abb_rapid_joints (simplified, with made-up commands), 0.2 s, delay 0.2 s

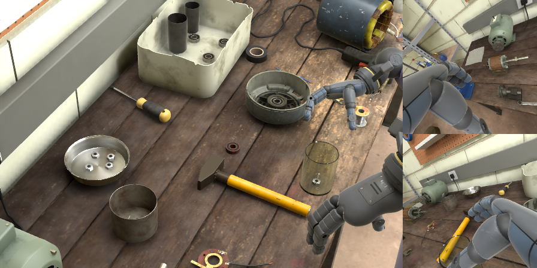R joints -44 16 87 118 113 -77 16, 157 -534 153, 55 67 -50, 77 -64 0, 83, tips 17 -11 104, 26 92 107, 7 92 107. L joints 129 -1 -79 88 -94 101 -91, 406 -82 375, 0 0 -100, -100 0 0, 83, tips 17 11 104, 26 -92 107, 7 -92 107. Torso joints 361. Camera 828 417 1110, -27 -69 -67, -94 33 3
T_ROB_R: MoveAbsJ [-44.3,15.8,87.3,118.5,113.4,-77.1,15.9], v10, fine, tool0;
T_ROB_R: g_MoveTo 82.6;
T_ROB_R: Set_thumb [16.7,-10.8,104.2];
T_ROB_R: Set_index [26.3,91.8,106.6];
T_ROB_R: Set_middle [7.2,91.8,106.6];
T_ROB_L: MoveAbsJ [128.9,-1.2,-79.3,88.5,-93.6,100.7,-90.9], v10, fine, tool0;
T_ROB_L: g_MoveTo 82.6;
T_ROB_L: Set_thumb [16.7,10.8,104.2];
T_ROB_L: Set_index [26.3,-91.8,106.6];
T_ROB_L: Set_middle [7.2,-91.8,106.6];
Set_torso [361.2];

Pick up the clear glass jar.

T_ROB_R: MoveAbsJ [-40.7,10.0,79.8,121.6,107.3,-73.7,12.2], v200, fine, tool0;
